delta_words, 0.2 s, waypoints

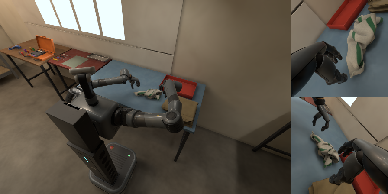R 165 772 845, -6 98 17, -33 -18 93, 72, tips 17 3 123, 28 91 124, 6 91 124, -17 91 121. L -97 872 1039, -2 100 -2, -79 -3 -61, 45, tips 17 -16 123, 26 -77 124, 6 -77 125, -15 -77 121. Base. Camera 965, 1 70 71, 100 -1 0

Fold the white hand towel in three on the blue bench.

R right 0 open 1t500500500i500500500m500500500r500500500 L away 2 ccw 9 open 1t500500500i500501500m500500500r499500500 B500500500
